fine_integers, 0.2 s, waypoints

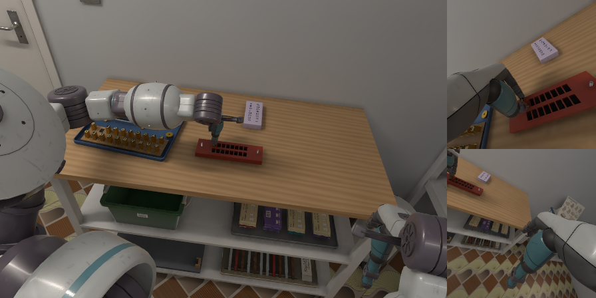R 469 -596 237, 0 0 -100, 100 0 0, 119, tips 21 -13 152, 30 130 154, 6 130 155. L 807 -55 57, 2 0 -100, -90 -43 -2, 1, tips 21 -43 153, 24 -74 155, 9 -56 78. Base. Camera 20 -418 831, 67 27 -69, 43 -90 6
46912,-59565,23708,-22211,-22215,-2,11900,2130,-1350,15194,2994,12959,15360,575,13026,15452,80713,-5468,5664,-26476,16789,-280,111,2131,-4323,15309,2391,-7358,15473,852,-5590,7841,0,0,0

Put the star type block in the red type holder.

46909,-59557,23732,-22210,-22221,-3,11900,2126,-1344,15195,2996,12954,15362,572,13023,15453,80735,-5405,6055,-26522,16825,-298,53,2384,-6057,14782,2663,-5631,14855,850,-5590,7827,16,29,5
